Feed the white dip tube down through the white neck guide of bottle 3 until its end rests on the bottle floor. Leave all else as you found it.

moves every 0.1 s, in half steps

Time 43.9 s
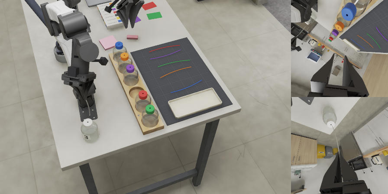C552 R451719417488580442594491468002 L485725517530550419576539552029

R489498496
R496500498499502498500
hold
hold
R498510501497500500500
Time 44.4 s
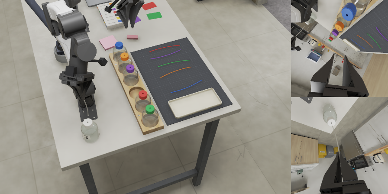C552 R451719417487580441594490466002 L485725517530550419576539552029

R497518500494500499500
R496522501
R497518497496500501500
R497514497
R499512496497500500500
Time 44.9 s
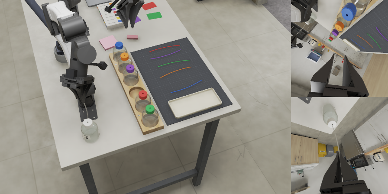C552 R450723417487578439594489466002 L485725517530550419576539552029

hold
hold
hold
R500504497498496501500
R501508494498494504500
R501512494498494504500
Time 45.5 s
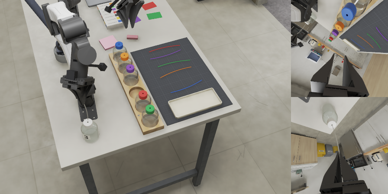C552 R450724416487577438594490468002 L485725517530550419576539552029

R499512496498496501500
R500514497498496501500
R500514497
R499514498
R499512498
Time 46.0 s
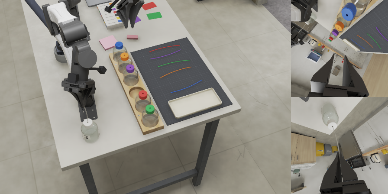C552 R450728415488577437595491470002 L485725517530550419576539552029

R500512500
R500510500
R500508500
R502504499
hold
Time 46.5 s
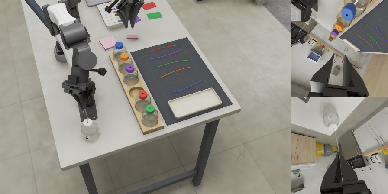C552 R450730415488577437595491471002 L485725517530550419576539552029

hold
R502510499
R502520499
R498534501
R497542500
R499546498
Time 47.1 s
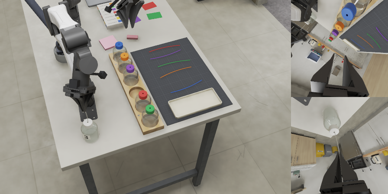C552 R449735415488577437595491471002 L485725517530550419576539552029

R500546497
R500546500
R498546501
R497540500
R499534498
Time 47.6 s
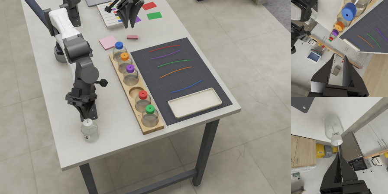C552 R449746415488576437595491471002 L485725517530550419576539552029

R502526499
R501518502
R500510500
hold
hold
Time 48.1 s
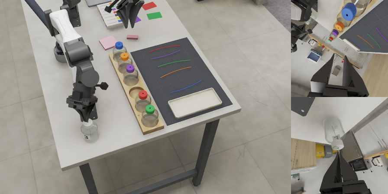C552 R449749415488576436595491471002 L485725517530550419576539552029

hold
R500504503500500500534
hold
hold
hold
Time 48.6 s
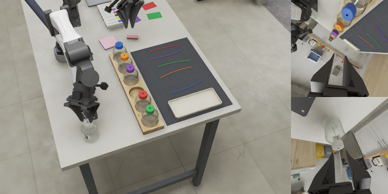C552 R449750415488576436595491471036 L485725517530550419576539552029

R502498506500498500500
R504488512500494500500
R509472521501490502500
R514452530500486500500
R523438535499480498500
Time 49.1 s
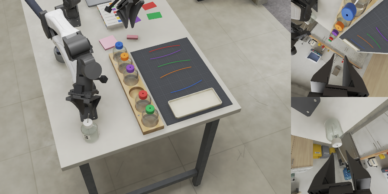C552 R451744420493577436597491478036 L485725517530550419576539552029

R530434537499476498500
R541432534497474500500
R548430530498472501500
R546438522501474502500
R537452514500478500500
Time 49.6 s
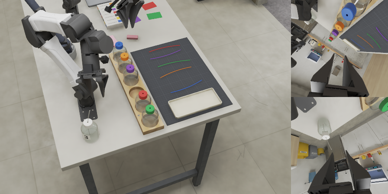C552 R462728427508577436600491501036 L485725517530550419576539552029

R523468509498486501500
hold
R503494500
R500498500500500500500
R500498500
